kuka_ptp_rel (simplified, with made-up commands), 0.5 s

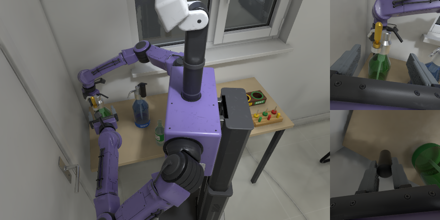R joints 81 48 79 69 -65 -84 -16, 590 -357 114, 1 0 -100, -87 49 -1, 28. L joints 51 30 101 115 -3 24 48, 454 -142 287, 44 -89 -14, -89 -45 0, 94. Torso joints 834. Base. Camera 83 585 1075, 7 -69 -72, -100 -8 -2

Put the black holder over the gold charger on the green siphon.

R: PTP_REL {A1 12.47, A2 4.97, A3 5.43, A4 10.57, A5 12.34, A6 -22.23, A7 -12.86}
R: GRIP(18.4)
L: PTP_REL {A1 -3.68, A2 -7.84, A3 -1.33, A4 -16.86, A5 0.72, A6 -14.50, A7 1.29}
L: GRIP(94.0)
